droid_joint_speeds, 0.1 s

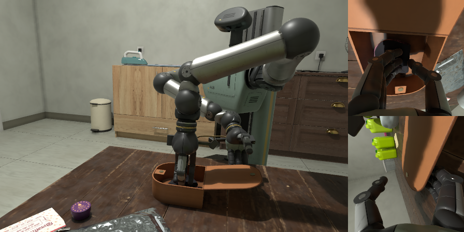R joints 82 -18 -112 96 1 -56 -80, 383 404 101, 50 81 -31, -18 -26 -95, 84, tips 0 -52 145, 23 50 147, 0 50 147, -23 50 147. L joints 117 45 -129 104 -69 5 13, 547 318 45, 11 11 -99, 67 73 15, 10, tips 0 12 145, 23 -17 149, 0 -16 149, -23 -16 149. Torso joints 283. Camera 885 810 379, -51 -83 -23, -86 52 3

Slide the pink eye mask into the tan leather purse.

[0.00, 0.00, 0.00, 0.00, 0.01, 0.00, 0.00, 0.33, 0.000, 0.000, 0.000, 0.000, 0.000, 0.000, 0.000, 0.000, 0.000, 0.000, 0.000, 0.000, 0.39, 0.03, 0.18, 0.04, -0.39, 0.34, -0.05, 0.92, 0.000, 0.000, 0.000, 0.000, 0.026, -0.016, 0.000, 0.033, -0.021, 0.000, 0.030, -0.013, 0.001]
